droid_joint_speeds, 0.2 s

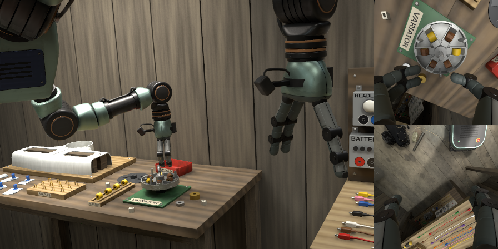R joints -30 130 108 -61 50 108, 447 -432 1121, 0 0 -100, 0 100 0, 126, tips 0 -75 146, 12 74 147, -12 74 147. L joints 12 19 90 21 -101 -115, 488 342 903, 3 -4 -100, 43 90 -2, 50, tips 0 34 131, 12 -33 132, -12 -33 132. Torso joints 836. Base. Camera 28 -981 1323, 37 91 -21, 92 -39 -7

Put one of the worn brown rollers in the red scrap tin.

[0.00, 0.00, 0.00, 0.00, 0.00, 0.00, 0.00, 0.000, 0.000, 0.000, 0.000, 0.000, 0.000, 0.000, 0.000, 0.000, -0.02, -0.14, -0.07, -0.16, 0.12, -0.06, 0.60, 0.000, 0.000, 0.000, 0.000, 0.000, 0.000, 0.000, 0.000, 0.000, 0.000, 0.000, 0.000, 0.00]
